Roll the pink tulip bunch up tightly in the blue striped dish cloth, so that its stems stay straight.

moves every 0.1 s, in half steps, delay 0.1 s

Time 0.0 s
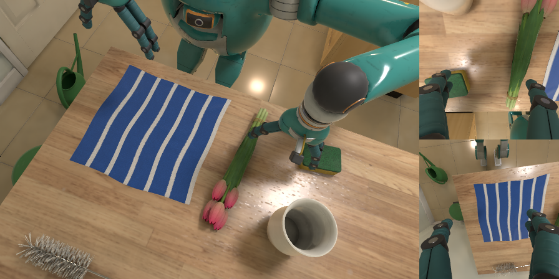C566 R465605353500600500591500459126t500425646i512574647m488574647e415563405 L556635308500600500409500541126t500575645i512426647m488426647e617590347

hold
B505503500
B516509500
B527515500
B533518500
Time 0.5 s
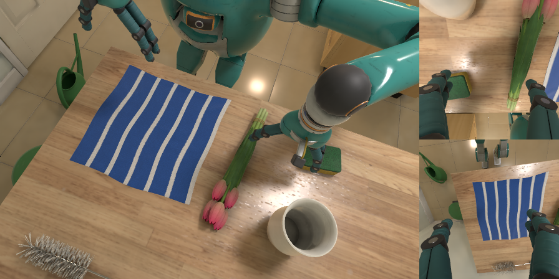C566 R466604347500600500591500459126t500425646i512574647m488574647e415563398 L556635302500600500409500541126t500575645i512426647m488426647e618590340

B528515500
B515508500
hold
hold
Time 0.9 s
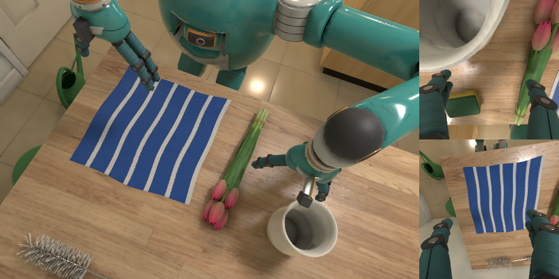C566 R466605336500600501591500459126t500425646i512574647m488574647e416563389 L557635291500600501409499541126t500575645i512426647m488426647e618590331

hold
hold
hold
hold
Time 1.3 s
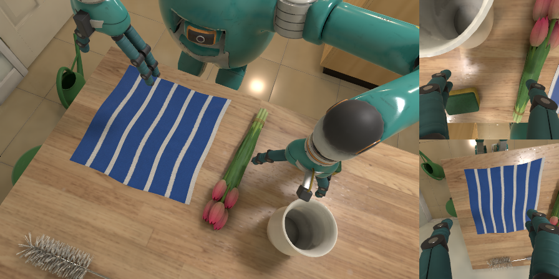C566 R466605337500600500591500459126t500425646i512574647m488574647e416563389 L557635292500600500409499541126t500575645i512426647m488426647e618590331

hold
hold
hold
Rt500506500i500494500m500494500 L483492507t500493500i500507500m500507500
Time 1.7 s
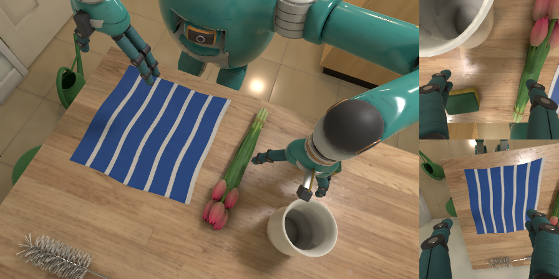C566 R466605338500600500591500459126t500425646i512574647m488574647e416563389 L557635292500600500409499541126t500575645i512426647m488426647e618590331

Rt500512500i500488500m500488500 L465484515500502500500t500488500i500512500m500512500
Rt500511500i500489500m500489500 L442484524500504500500t500489500i500511500m500511500
Rt500509499i500490499m500490499 L427492531500504500500t500491500i500511500m500511500
Rt500507500i500489500m500489500 L422510531t500493500i500511500m500511500
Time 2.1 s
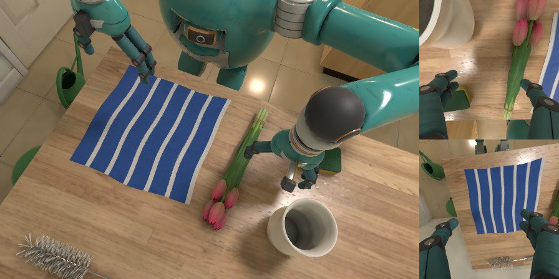C566 R466605338500600500591500459106t500438646i512561647m488561647e416563389 L546632297500600500410500543106t500562646i512439647m488439647e612588326

Rt500506500i500489500m500489500 L428524530500502500500t500494500i500511500m500511500
Rt500506500i500488500m500488500 L445528523t500494500i500511500m500511500
Rt500507500i500489500m500489500 L465524515t500494500i500510500m500510500e475498487
Rt500507500i500489500m500489500 L483514507500500500500t500493500i500504500m500504500
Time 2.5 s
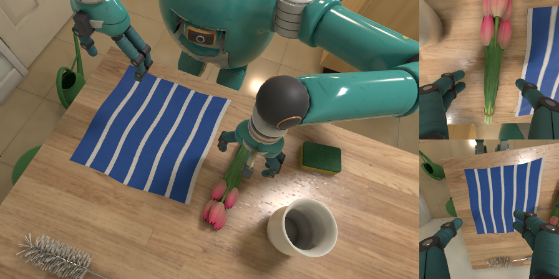C566 R466605338500600500591500459084t500445646i512547647m488547647e416563389 L533638302500600500410500544085t500555646i512453647m488453647e604588321

Rt500508500i500488500m500488500 Lt500492500i500503500m500503500
Rt500508500i500488500m500488500 L500500500t500499500i500501500m500501500
Rt500509500i500488500m500488500 Lt500495500i500508499m500508499
Rt500509500i500488500m500488500 Lt500499500i500501500m500501500
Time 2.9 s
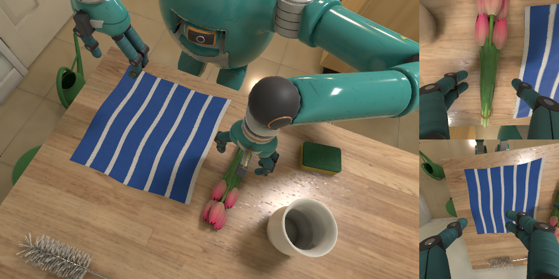C566 R466605338500600500591500459061t500455646i512533647m488533647e416563389 L533638302500600500410500544076t500550646i512456647m488456647e603588321

Rt500509500i500495500m500495500 L500508500t500495499i500505500m500505500
Rt500512500i500495500m500495500 L501522498
Rt500512500 L503532499t500496500
Rt500502500 L503538499t500495500
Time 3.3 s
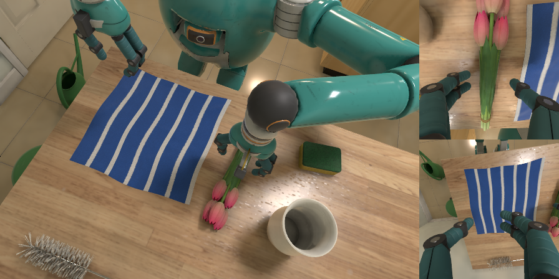C566 R466605338500600500591500459041t500468646i512526647m488526647e416563389 L533642302500600500410500544067t500545645i512460647m488460647e604590321

Rt500508498i500492498m500492498 L503538499t500495500i500504500m500504500
Rt500504500i500499500m500499500 L503534499500502500500t500491499i500507499m500507499
Rt500509498i500495499m500495499 L501522498t500499500i500499500m500499500
Rt500515495i500491497m500491497 L501510498i500497500m500497500
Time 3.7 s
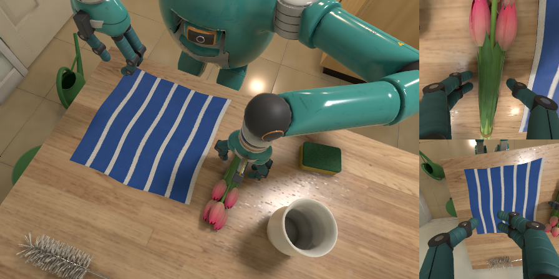C566 R466605338500600500591500459031t500474645i512522646m488522646e416563389 L533649302500600500411500545055t500537645i512465646m488465646e604592320

Rt500500501i500502500m500502500
Rt500496502i500505501m500505501
Lt500491500i500509500m500509500
Lt500488500i500512500m500512500
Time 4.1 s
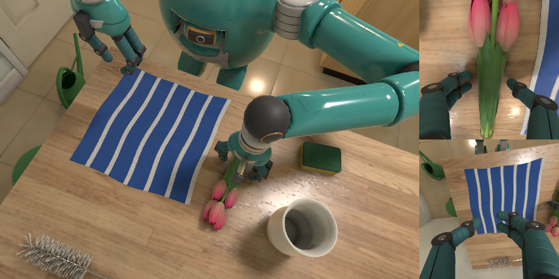C566 R466605338500600500591500459030t500476645i512523646m488523646e416563389 L533650302500600500411500545059t500539646i512462647m488462647e604592320

Lt500488500i500512500m500512500
Lt500495500i500504500m500504500
Lt500496499i500503499m500503499
Lt500492498i500506499m500506499
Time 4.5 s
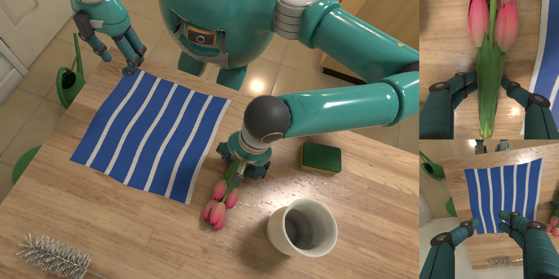C566 R466605338500600500591500459032t500475646i512524646m488524646e416563389 L533649302500600500411500545038t500527645i512473646m488473646e604592320

Lt500488497i500509498m500509498
hold
Li500509498m500509498
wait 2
R494508494500510500500 L496478503
R486518488500520500500 L486458506
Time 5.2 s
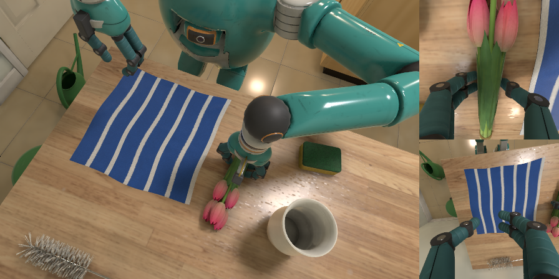C566 R466605337500600500590500456032t500475646i512524646m488524646e416563389 L533648302500600500411500545036t500527645i512474646m488474646e604592320

R479530480500532500500 L460460515
R473536474500540500500 L432474525e443480479
R467544469500548500500 L415488532
R463546467500552500500 L406496536500498500500
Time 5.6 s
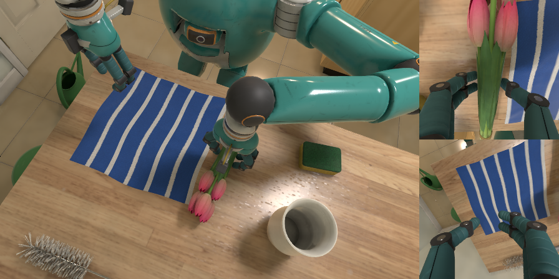C566 R460613332500600500574500432032t500475646i512524646m488524646e414566388 L520642306500600500411500545036t500527645i512474646m488474646e593588316

R466548466500554500500e494512494 L405500538
R466548466500554500500e497510494 L406498536
R466548466497554501500e496514491 L406498536
R466550466497554501500e496516491 L405500538
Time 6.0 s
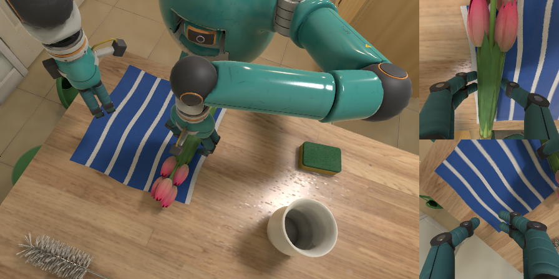C566 R453623324500600500540500408032t500475646i512524646m488524646e413569386 L499642314501600500410500544036t500527645i512474646m488474646e573587312

R466548466500552500500 L408500537
R466548466500552500500 L414498534499498502500
R464548465499554502500 L431500527
R465546468497552501500 L449506520
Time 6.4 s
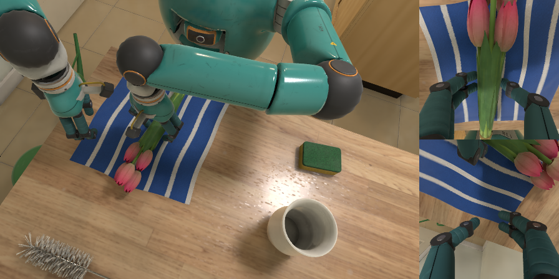C566 R445634316500600501500501400032t500475646i512524646m488524646e413574383 L481642321500600500410500543036t500527645i512474646m488474646e554587313

R470542471498548499500 L463516514
R474538473500542500500e505514487 L472524510e472506506
R479528480500532500500e507508490 L486530506e485504499
R487518486500522500500 L495530504t500492498i500506499m500506499e495512497
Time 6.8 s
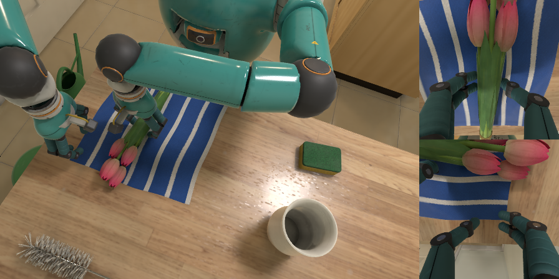C566 R439642311500600500469501405032t500475646i512524646m488524646e413577380 L475647323500600500410500543036t500527645i512474646m488474646e548588313

R494510494 L499520502t500497500i500502500m500502500e502510496
R499502497497502501500 Lt500501500i500499500m500499500
R500500500 Lt500502500i500498500m500498500
R500498500500500500500 Lt500503500i500497500m500497500
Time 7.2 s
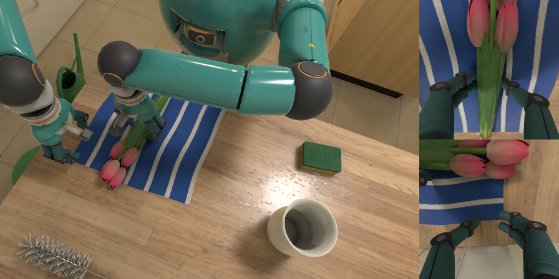C566 R438643310500600500465500406032t500475646i512524646m488524646e413578379 L475649324500600500410500543039t500528646i512472647m488472647e547589313

R500500500 Lt500504500i500496500m500496500
Lt500508500i500493500m500493500
hold
Lm500495500
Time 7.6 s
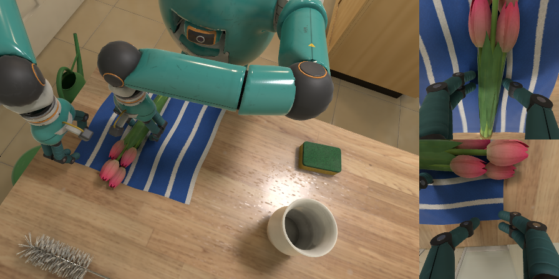C566 R438643310500600500465500406032t500475646i512524646m488524646e414578379 L475649323500600500410500543051t500535646i512466647m488467647e547589313

hold
hold
Li500499500
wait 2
L500476500
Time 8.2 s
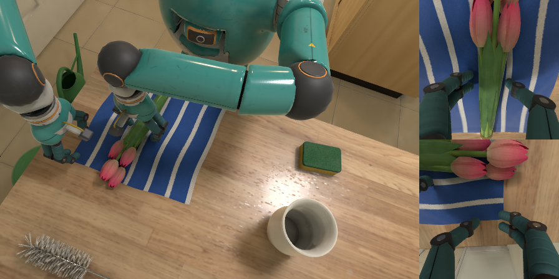C566 R438643310500600500465500406032t500475646i512524646m488524646e414578379 L475649323500600500410500543055t500537646i512464647m488464647e547589313

L499452502t500496500i500504500m500504500
L497438510500498500500t500489500i500511500m500511500
L493438521500488500500t500496500i500503500m500503500
L487460538500460500500t500498500i500502500m500502500
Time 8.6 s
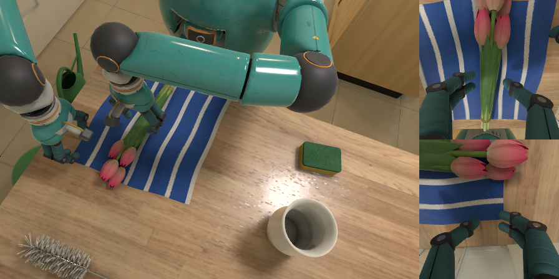C566 R438643310500600500465500406032t500475646i512524646m488524646e414578379 L474637326500600500408500540042t500530646i512471647m488471647e547583315

L480484551500432500500t500499500i500501500m500501500
L476498562500420500500t500493499i500505499m500505499e466468525
L475500568500416500500t500496500i500503500m500503500
L476500567500416500500t500497500i500502500m500502500
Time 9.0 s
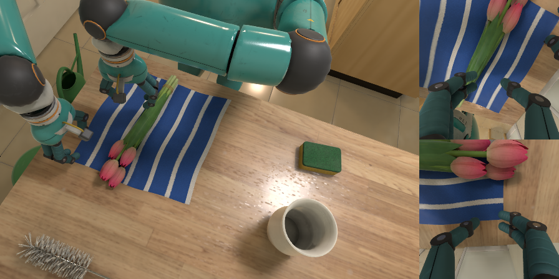C566 R438643310500600500465500406032t500475646i512524646m488524646e414578379 L469635338500600500401500485036t500526645i512473646m488473646e540577320

L477504560500416500500t500494498i500505499m500505499
L478508559499418502500t500498500i500501500m500501500
L477512560499424502500t500495499i500504499m500504499
L477522565502432501500t500503501i500500501m500500501e461478536
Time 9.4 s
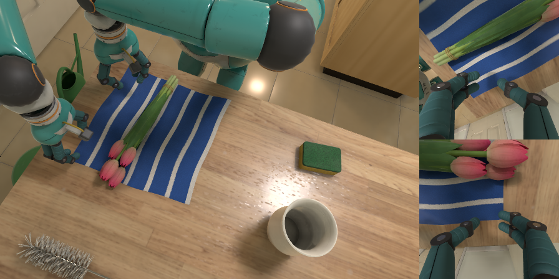C566 R438643310500600500465500406032t500475646i512524646m488524646e414578379 L464637352500600499428499431031t500523645i512475646m488475646e533572327

L476530567502438501500
L480530555500446500500t500503501
L486526540500456500500
R500500500 L491514520501474503500
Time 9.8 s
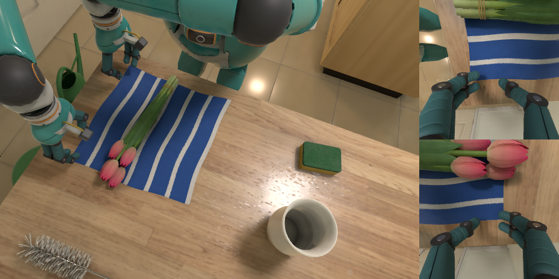C566 R438643310500600500465500406032t500475646i512524646m488524646e414578379 L459643364501600500461500408033t500526646i512475647m488475647e524569334

hold
L500500500
hold
R500502500 L500502500
R497514501 L503514499498500499500
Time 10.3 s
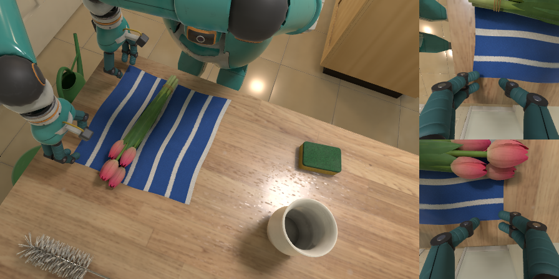C566 R438643310500600500465500406032t500475646i512524646m488524646e414578379 L459644365500600500465500406033t500526646i512475647m488475647e524569334

R497526501 L507526499
R497532501503500499500 L506532501
R497532501 L503530499
R500522500500500500500 L502522501
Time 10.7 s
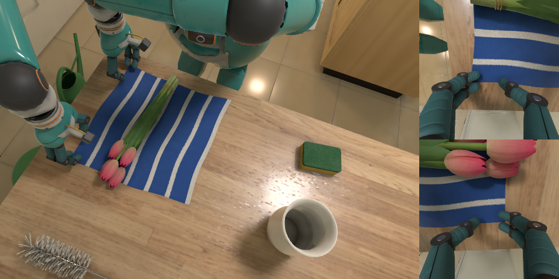C566 R438649310500600501465501406032t500475646i512524646m488524646e413581378 L460649365500600499465499406033t500526646i512475647m488475647e523571333

R500512500 L500512500
R500510500 L500510500
R500510500
Rt500499500i500501501m500501501
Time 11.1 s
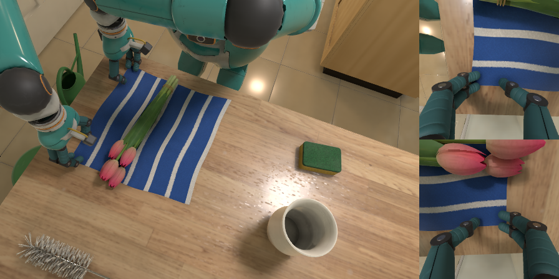C566 R438650310500600500465500406032t500474645i512524646m488524646e412581378 L460650365500600500465500406032t500526646i512477646m488477646e523571333

Li500498501
hold
Ri500502501m500502501 Lm500498501
Rt500504500i500497501m500497501 L499508497t500495500i500503501m500503501
R500510504t500505500i500496500m500496500 L498508495i500504501m500504501
R501508507500500500500i500495500m500495500 L498506492500500500500t500494499m500505500
R502508508t500505500i500495500m500495500 L498506492t500494500i500505500m500505500
R502508505t500505500i500496500m500495500 L498506492t500495500i500505500m500505500
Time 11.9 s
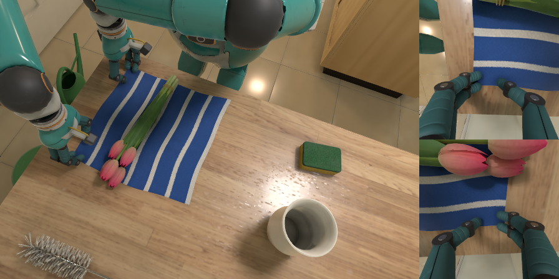C566 R438650311500600499464499407024t500479645i512520646m488520646e412580379 L460650364500600500465500406023t500521645i512480647m488480647e523572333

R502508505t500504500i500496500m500496500 L496506491t500495500i500505500m500505500
R501508507t500504500i500496500m500496500 L497506489t500495500i500504500m500504500
R501508507t500504500i500496500m500496500 L498506490t500495500i500504500m500504500
R502508505t500504500i500496500m500496500 L498506492t500495500i500504500m500504500
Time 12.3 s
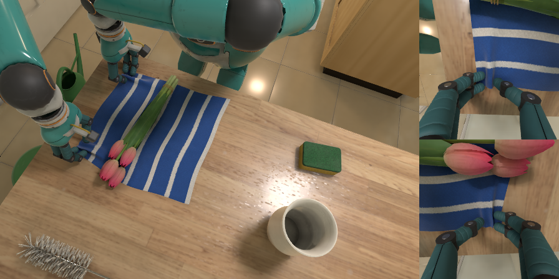C566 R439650312500600500465500407013t500484645i512515646m488515646e411580380 L459650363500600500465500406011t500514645i512486646m488486646e523572332

R502508505t500504501i500496501m500496501 L498506492t500495500m500504501
R501508507t500503501i500496501m500496501 L498506492t500495500i500503501m500503501
Rt500504501i500496501m500496501 L498508495t500495500i500503501m500504501
Rt500504500i500495500m500495500 Lt500495500i500504500m500504500
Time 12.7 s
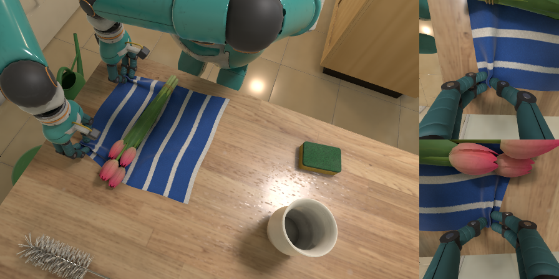C566 R439650313500600499464500407004t500489645i512510647m488510647e410580381 L459650362500600500465500406001t500508645i512490646m488491646e523573332

R499508502t500505500i500495500m500495500 Lt500495500i500504500m500504500
Rt500505500i500495500m500494500 Lt500499499i500504500m500505500
Rt500500499i500495500m500494500 L501508498t500500499i500505500
Rt500500499i500494499m500494499 Li500505500m500501500
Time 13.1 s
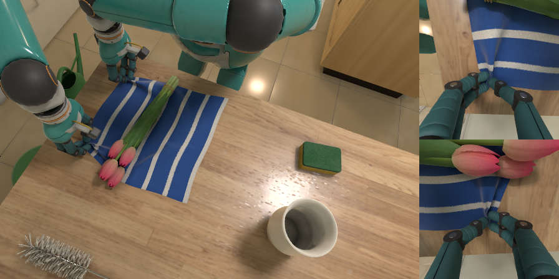C566 R439650314500600500464500407000t500491646i512507647m488506648e410580381 L459650362499600500465499406000t500508646i512493647m488494647e523572332

R498510499t500507498i500496498m500495498 Li500505500
Rt500516494i500491495m500491495 Li500503500m500501500
Rt500523489i500486492m500485492 Lt500491496i500505497m500507497
R498506499t500523487i500484491m500483491 L502504496t500483491i500511494m500513494
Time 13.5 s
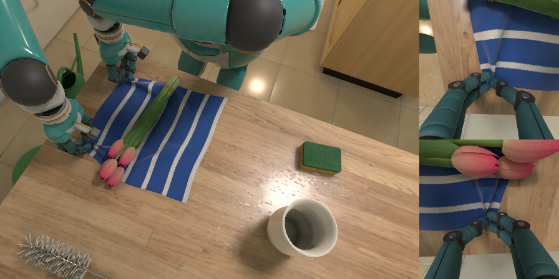C566 R439650314500600500465500407000t500492646i512504647m488504647e410580381 L459650362500600500465500406000t500509646i512496647m488495647e523572332

R506492497m500484491 L509486491t500477488i500515492m500517492
R515472492 L518464487t500478488
R524454490 L526448485
R531448489 L536444483
